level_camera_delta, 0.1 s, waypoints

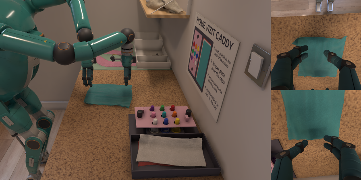R -29 538 986, 0 100 1, 3 -1 100, 42, tips 0 -30 145, 12 29 146, -12 29 147. L -219 539 965, 1 100 -1, 3 1 100, 42, tips 0 30 146, 12 -29 147, -12 -29 147. Base. Camera 1411, 1 52 85, 100 -3 0

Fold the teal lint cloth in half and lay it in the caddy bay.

R503529498501501501499t500500500i500500500m500500500 L501528497500500500501t500500500i500500500m500500500 B500501500
